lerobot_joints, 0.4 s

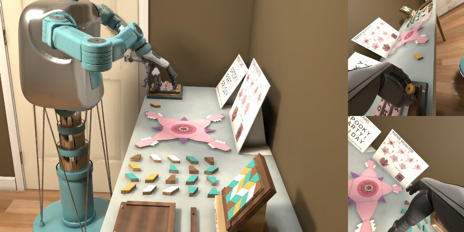R joints 88 54 -84 137 50 -88 82, 419 -182 257, 0 0 -100, 100 0 0, 96, tips 15 -12 123, 21 106 124, 4 106 125. L joints -23 83 -10 108 98 -25 -44, 340 394 54, -1 1 -100, -72 69 1, 28, tips 15 -25 125, 24 -68 126, 7 -68 125. Torso joints 362. Base. Camera 534 -1653 733, -3 92 -38, 100 5 3
{"right_j1.pos": 87.6, "right_j2.pos": 54.2, "right_j3.pos": -84.3, "right_j4.pos": 136.8, "right_j5.pos": 50.3, "right_j6.pos": -87.7, "right_j7.pos": 82.1, "right_grip.pos": 100, "right_thumb_x.pos": 15.0, "right_thumb_y.pos": -12.0, "right_thumb_z.pos": 123.1, "right_index_x.pos": 21.2, "right_index_y.pos": 105.7, "right_index_z.pos": 124.2, "right_middle_x.pos": 4.1, "right_middle_y.pos": 106.3, "right_middle_z.pos": 125.3, "left_j1.pos": -22.8, "left_j2.pos": 82.9, "left_j3.pos": -10.2, "left_j4.pos": 108.1, "left_j5.pos": 98.1, "left_j6.pos": -24.9, "left_j7.pos": -43.5, "left_grip.pos": 30, "left_thumb_x.pos": 15.1, "left_thumb_y.pos": -24.8, "left_thumb_z.pos": 124.7, "left_index_x.pos": 24.1, "left_index_y.pos": -68.0, "left_index_z.pos": 125.6, "left_middle_x.pos": 6.8, "left_middle_y.pos": -68.5, "left_middle_z.pos": 125.5, "t1.pos": 362.3, "forward.pos": 0.0, "left.pos": 0.0, "turn_left.pos": 0.0}

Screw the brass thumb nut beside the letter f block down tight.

{"right_j1.pos": 87.6, "right_j2.pos": 54.3, "right_j3.pos": -84.3, "right_j4.pos": 136.8, "right_j5.pos": 50.3, "right_j6.pos": -87.7, "right_j7.pos": 82.1, "right_grip.pos": 100, "right_thumb_x.pos": 15.0, "right_thumb_y.pos": -12.0, "right_thumb_z.pos": 123.1, "right_index_x.pos": 21.2, "right_index_y.pos": 105.6, "right_index_z.pos": 124.3, "right_middle_x.pos": 4.0, "right_middle_y.pos": 106.3, "right_middle_z.pos": 125.3, "left_j1.pos": -31.1, "left_j2.pos": 89.1, "left_j3.pos": -9.3, "left_j4.pos": 114.1, "left_j5.pos": 55.6, "left_j6.pos": -13.6, "left_j7.pos": 13.8, "left_grip.pos": 5, "left_thumb_x.pos": 14.8, "left_thumb_y.pos": -27.8, "left_thumb_z.pos": 124.0, "left_index_x.pos": 24.2, "left_index_y.pos": -59.8, "left_index_z.pos": 125.7, "left_middle_x.pos": 6.8, "left_middle_y.pos": -58.8, "left_middle_z.pos": 125.5, "t1.pos": 362.3, "forward.pos": 0.0, "left.pos": 0.1, "turn_left.pos": 0.0}
